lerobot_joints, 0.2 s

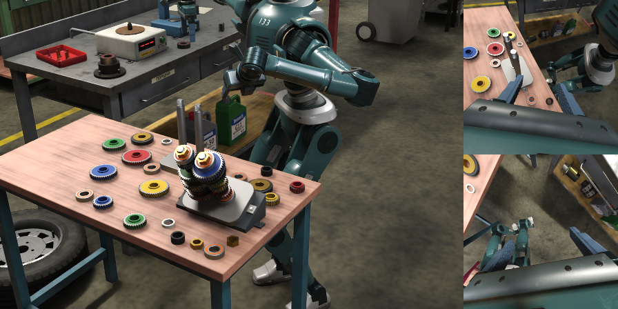R joints 111 89 -83 132 -70 110 -133, 279 -348 302, -1 0 -100, 0 -100 0, 110. L joints 126 100 -110 120 -45 86 -63, 301 298 307, 0 -73 -69, -100 -1 0, 69. Torso joints 415. Base. Camera 840 1906 985, -27 -84 -46, -95 32 -2
{"right_j1.pos": 110.7, "right_j2.pos": 88.6, "right_j3.pos": -83.2, "right_j4.pos": 131.8, "right_j5.pos": -70.2, "right_j6.pos": 110.1, "right_j7.pos": -133.3, "right_grip.pos": 100, "left_j1.pos": 126.5, "left_j2.pos": 99.7, "left_j3.pos": -110.4, "left_j4.pos": 120.1, "left_j5.pos": -44.8, "left_j6.pos": 86.2, "left_j7.pos": -62.6, "left_grip.pos": 62, "t1.pos": 415.0, "forward.pos": 0.0, "left.pos": 0.0, "turn_left.pos": 0.0}

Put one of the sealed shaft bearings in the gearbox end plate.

{"right_j1.pos": 110.7, "right_j2.pos": 88.6, "right_j3.pos": -83.2, "right_j4.pos": 131.8, "right_j5.pos": -70.2, "right_j6.pos": 110.1, "right_j7.pos": -133.3, "right_grip.pos": 100, "left_j1.pos": 125.1, "left_j2.pos": 100.5, "left_j3.pos": -111.3, "left_j4.pos": 120.5, "left_j5.pos": -45.8, "left_j6.pos": 85.1, "left_j7.pos": -64.3, "left_grip.pos": 62, "t1.pos": 415.0, "forward.pos": 0.2, "left.pos": 0.0, "turn_left.pos": 0.0}
